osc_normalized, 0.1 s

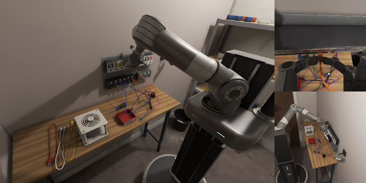R 62 -684 1123, -9 -49 -87, -100 8 5, 9, tips 0 -17 156, 30 126 156, 0 15 158, -30 126 155. Base. Camera 658 162 1562, -52 -66 -55, -81 58 7

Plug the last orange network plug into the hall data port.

[0.002, 0.010, 0.004, 0.000, 0.000, 0.000, 1.00, 0.000, -0.022, 0.010, 0.000, 0.000, 0.000, 0.000, 0.034, 0.010, 0.000, 0.000, 0.000, 0.000, 0.000, 0.000]
